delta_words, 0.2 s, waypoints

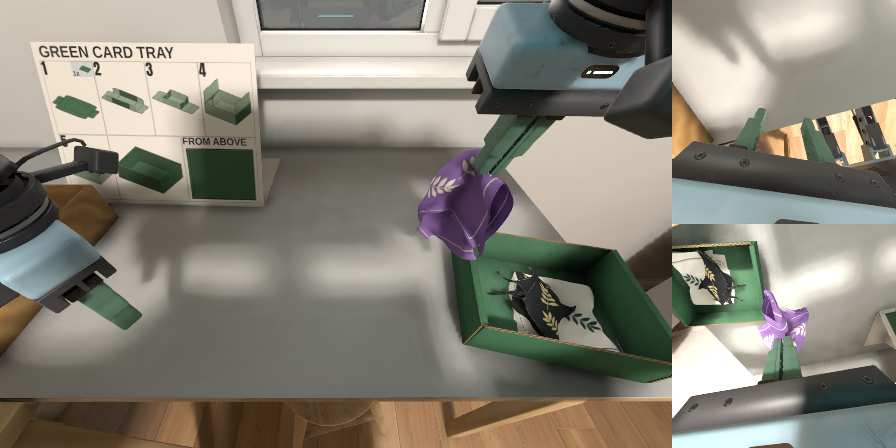R 158 139 226, 1 95 31, -100 -1 4, 2. L -252 265 135, 1 100 -1, 87 -2 -49, 50. Base. Head 0 46. Camera 1148, 0 72 70, 100 0 0

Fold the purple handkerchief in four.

R left 41 away 15 tipaway 9 ccw 3 open 2 B500500500 E500497
